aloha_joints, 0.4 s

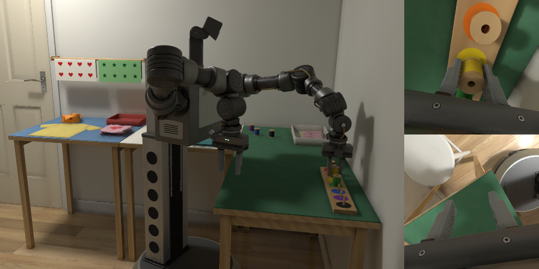R joints 131 49 -122 136 -72 18 82, 389 -324 908, 0 0 -100, -100 0 0, 51. L joints 103 4 -123 63 -66 25 82, 635 122 806, 0 0 -100, 93 36 0, 31. Torso joints 604. Base. Camera 931 -1386 1332, -51 83 -25, 85 52 1
[1.793, 0.065, -2.149, 1.106, -1.154, 0.444, 1.438, 0.28, 2.279, 0.861, -2.137, 2.365, -1.259, 0.309, 1.426, 0.46, 0.604, 0.000, 0.000, 0.000]

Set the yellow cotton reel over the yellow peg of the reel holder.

[1.772, 0.063, -2.152, 1.097, -1.142, 0.430, 1.437, 0.20, 2.279, 0.861, -2.137, 2.365, -1.259, 0.309, 1.426, 0.46, 0.604, 0.000, 0.000, 0.000]
